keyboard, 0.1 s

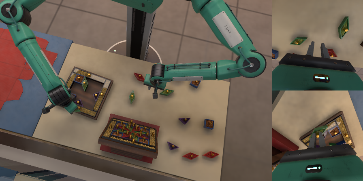R -283 1032 264, 0 100 0, -72 0 69, 11. L 149 1053 385, 0 100 0, -96 0 29, 24. Base. Camera 1139, 5 94 33, 100 -5 0

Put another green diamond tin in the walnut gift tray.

R> w9 q1 x11 L> d16 s17 e2
